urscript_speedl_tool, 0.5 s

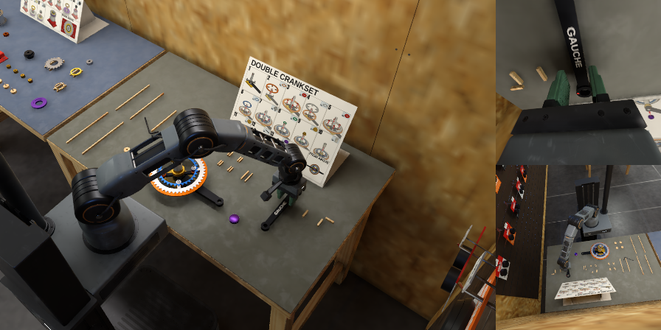R 128 1231 868, 0 100 0, -79 0 62, 34. Base. Camera 1273, 0 78 63, 100 0 0

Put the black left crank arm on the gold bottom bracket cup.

speedl(in_tool([-0.006, 0.005, 0.012, 0.00, 0.00, -0.02]), a=5)
rq_move(181)
set_base([0.000, 0.000, 0.000])
